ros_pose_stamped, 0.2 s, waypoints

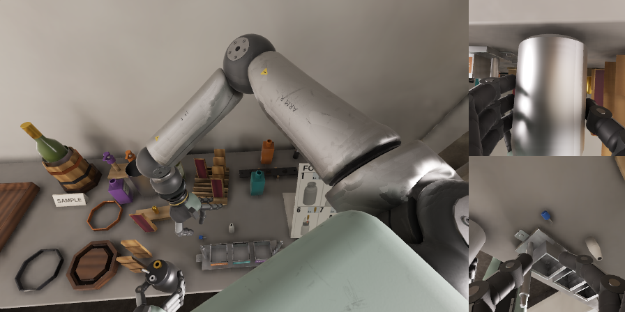R 400 -54 124, -22 -10 -97, 36 -93 1, 27, tips 0 -25 145, 23 100 132, 0 20 146, -23 98 133. L 314 84 74, 73 -56 -40, 61 79 1, 67, tips 0 45 145, 23 -39 147, 0 -39 146, -23 -37 146. Base. Head -30 50. Camera 121 -37 779, 55 -32 -77, -50 -87 0
right_pose: {position: {x: 0.4003, y: -0.0545, z: 0.1236}, orientation: {x: 0.976, y: 0.183, z: -0.117, w: 0.028}}
right_gripper: {position: 0.0271}
right_thumb: {thumb_x: 0.0000, thumb_y: -0.0247, thumb_z: 0.1450}
right_index: {index_x: 0.0230, index_y: 0.0996, index_z: 0.1319}
right_middle: {middle_x: 0.0000, middle_y: 0.0201, middle_z: 0.1463}
right_ring: {ring_x: -0.0230, ring_y: 0.0981, ring_z: 0.1331}
left_pose: {position: {x: 0.3141, y: 0.0842, z: 0.0745}, orientation: {x: 0.271, y: 0.791, z: -0.173, w: 0.521}}
left_gripper: {position: 0.0669}
left_thumb: {thumb_x: 0.0000, thumb_y: 0.0453, thumb_z: 0.1451}
left_index: {index_x: 0.0230, index_y: -0.0385, index_z: 0.1466}
left_middle: {middle_x: 0.0000, middle_y: -0.0393, middle_z: 0.1463}
left_ring: {ring_x: -0.0230, ring_y: -0.0369, ring_z: 0.1458}
base: {forward: 0.0000, left: 0.0000, turn_left: 0.000}
head: {pan: -0.524, tilt: 0.872}

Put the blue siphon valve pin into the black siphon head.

right_pose: {position: {x: 0.4004, y: -0.0537, z: 0.1120}, orientation: {x: 0.942, y: 0.304, z: -0.134, w: 0.048}}
right_gripper: {position: 0.0259}
right_thumb: {thumb_x: 0.0000, thumb_y: -0.0231, thumb_z: 0.1451}
right_index: {index_x: 0.0230, index_y: 0.1038, index_z: 0.1287}
right_middle: {middle_x: 0.0000, middle_y: 0.0201, middle_z: 0.1466}
right_ring: {ring_x: -0.0230, ring_y: 0.1009, ring_z: 0.1304}
left_pose: {position: {x: 0.3136, y: 0.0848, z: 0.0756}, orientation: {x: 0.271, y: 0.791, z: -0.173, w: 0.521}}
left_gripper: {position: 0.0519}
left_thumb: {thumb_x: 0.0000, thumb_y: 0.0138, thumb_z: 0.1397}
left_index: {index_x: 0.0230, index_y: -0.0212, index_z: 0.1434}
left_middle: {middle_x: 0.0000, middle_y: -0.0222, middle_z: 0.1441}
left_ring: {ring_x: -0.0230, ring_y: -0.0210, ring_z: 0.1424}
base: {forward: 0.0001, left: 0.0002, turn_left: 0.000}
